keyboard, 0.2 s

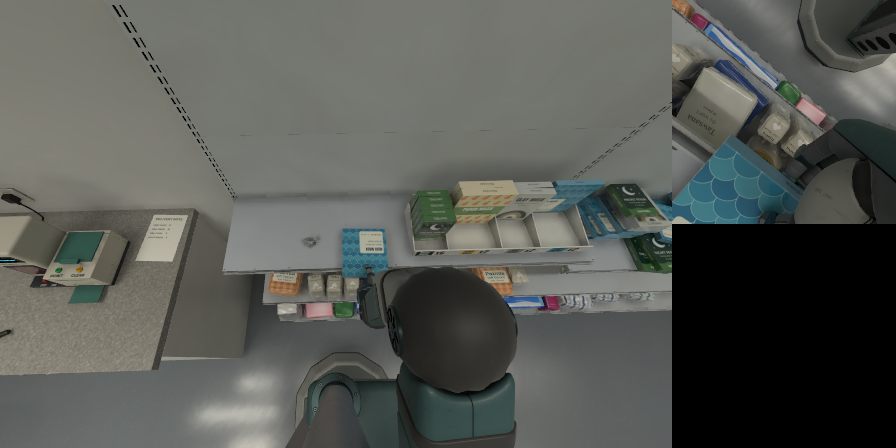R 96 769 246, 1 37 93, -9 93 -37, 15, tips 15 36 123, 21 65 125, 4 68 124. Base. Head 90 62. Camera 890, 0 88 47, 100 0 0

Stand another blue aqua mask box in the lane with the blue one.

> r4 k1 x15 thumb 0 3 -2 index 0 -2 -1 middle 0 -1 -1
